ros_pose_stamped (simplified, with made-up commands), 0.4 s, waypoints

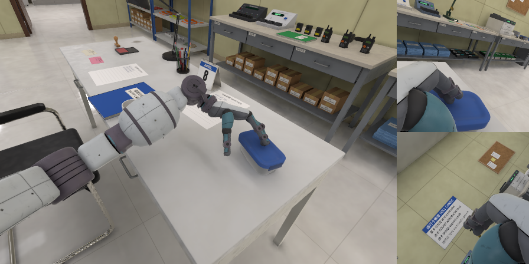R 741 -132 1161, 84 52 12, 49 -84 25, 119, tips 21 -14 152, 30 130 154, 6 130 155. L 878 334 846, -18 -75 -63, -95 29 -7, 115, tips 21 9 153, 30 -126 155, 9 -126 154. Camera 449 34 1294, 48 61 -63, 81 -59 4
right_pose: {position: {x: 0.7414, y: -0.1318, z: 1.1614}, orientation: {x: -0.610, y: -0.261, z: -0.740, w: 0.114}}
right_gripper: {position: 0.1190}
right_thumb: {thumb_x: 0.0213, thumb_y: -0.0135, thumb_z: 0.1519}
right_index: {index_x: 0.0300, index_y: 0.1296, index_z: 0.1536}
right_middle: {middle_x: 0.0057, middle_y: 0.1302, middle_z: 0.1545}
left_pose: {position: {x: 0.8782, y: 0.3343, z: 0.8458}, orientation: {x: 0.526, y: -0.735, z: 0.280, w: 0.323}}
left_gripper: {position: 0.1147}
left_thumb: {thumb_x: 0.0215, thumb_y: 0.0093, thumb_z: 0.1532}
left_index: {index_x: 0.0298, index_y: -0.1256, index_z: 0.1549}
left_middle: {middle_x: 0.0090, middle_y: -0.1261, middle_z: 0.1540}

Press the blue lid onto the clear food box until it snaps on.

right_pose: {position: {x: 0.7431, y: -0.1320, z: 1.1603}, orientation: {x: -0.610, y: -0.260, z: -0.739, w: 0.114}}
left_pose: {position: {x: 0.8790, y: 0.3328, z: 0.8220}, orientation: {x: 0.527, y: -0.734, z: 0.272, w: 0.330}}
left_gripper: {position: 0.1139}
left_thumb: {thumb_x: 0.0213, thumb_y: 0.0091, thumb_z: 0.1532}
left_index: {index_x: 0.0299, index_y: -0.1256, index_z: 0.1550}
left_middle: {middle_x: 0.0042, middle_y: -0.1246, middle_z: 0.1549}
